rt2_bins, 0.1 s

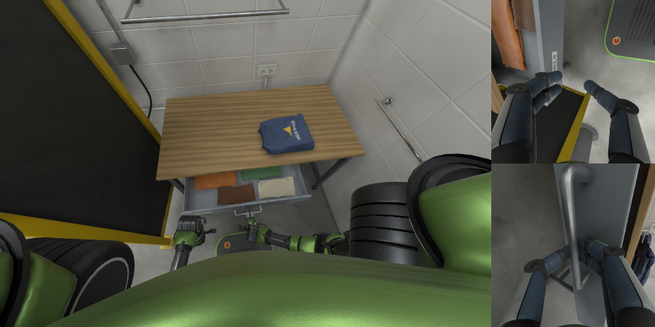R 297 -60 718, 80 0 -60, 60 -1 80, 0, tips 0 -3 143, 12 4 144, -12 5 143. L 229 198 835, 37 0 -93, -93 1 -37, 32, tips 0 25 145, 12 -24 146, -12 -24 146. Base. Head -8 62. Camera 95 -9 1754, 46 -6 -88, -14 -99 0

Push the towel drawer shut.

0 130 128 128 128 128 128 255 128 128 128 128 128 128 128 127 128 128 128 128 128 128 128 189 128 128 128 128 128 128 128 128 128 128 128 128 128 128
